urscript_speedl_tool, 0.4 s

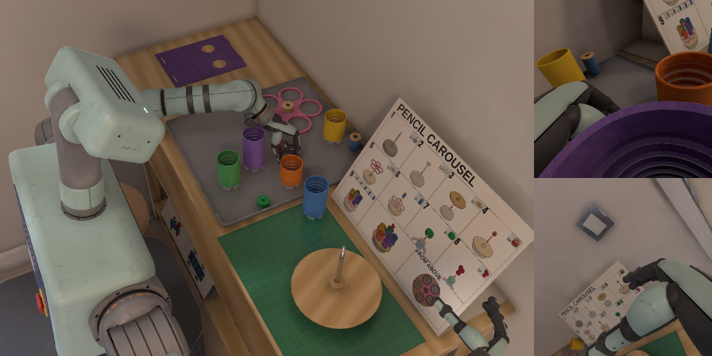R 290 748 415, -22 7 97, 91 37 18, 81, tips 13 -10 103, 18 89 104, 3 90 105. L 62 1098 1027, 10 88 -46, -98 0 -20, 14, tips 13 -19 104, 13 -54 105, 6 -37 61. Base. Camera 1116, 1 75 66, 100 -1 0

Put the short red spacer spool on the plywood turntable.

speedl(in_tool([0.000, 0.000, 0.000, 0.00, 0.00, 0.00]), a=5) # right
rq_move(0) # right
set_thumb([0.000, 0.000, 0.000]) # right
set_index([0.000, 0.000, 0.000]) # right
set_middle([0.000, 0.000, 0.000]) # right
speedl(in_tool([0.025, 0.000, -0.046, 0.00, 0.00, 0.00]), a=5) # left
rq_move(255) # left
set_thumb([0.001, -0.008, -0.001]) # left
set_index([0.001, 0.008, -0.002]) # left
set_middle([0.000, 0.000, -0.007]) # left
set_base([0.000, 0.000, 0.000])
